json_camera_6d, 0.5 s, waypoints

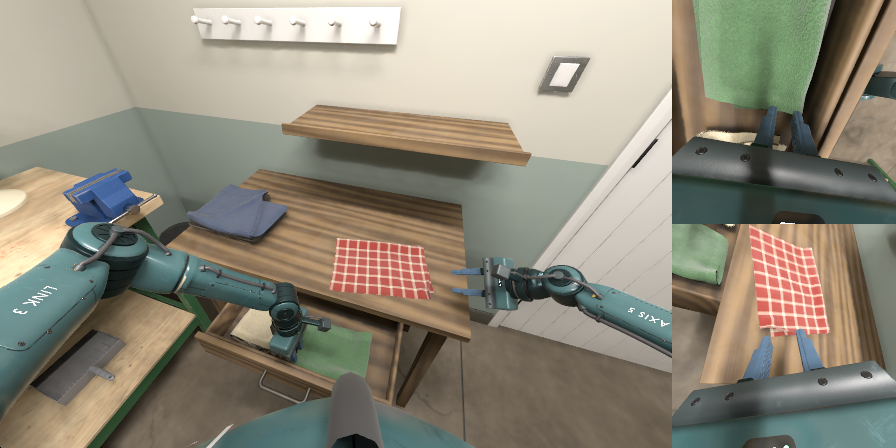R 310 146 634, -58 15 80, 6 -97 22, 34. L -105 330 648, 3 81 59, -33 57 -76, 21. Base. Head 3 40. Camera 1374, 0 -77 -64
{"right": {"position": [0.310, 0.146, 0.634], "rotation": [-0.812, -0.177, -0.556, 0.060, -0.973, 0.222], "gripper": 0.034}, "left": {"position": [-0.105, 0.330, 0.648], "rotation": [0.945, 0.168, -0.280, -0.325, 0.566, -0.757], "gripper": 0.021}, "base": [0.000, 0.000, 0.000], "head": [0.052, 0.700]}

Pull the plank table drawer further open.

{"right": {"position": [0.310, 0.147, 0.634], "rotation": [-0.812, -0.175, -0.557, 0.058, -0.973, 0.222], "gripper": 0.034}, "left": {"position": [-0.107, 0.336, 0.640], "rotation": [0.945, 0.168, -0.280, -0.325, 0.567, -0.757], "gripper": 0.021}, "base": [0.000, 0.000, 0.000], "head": [0.052, 0.700]}
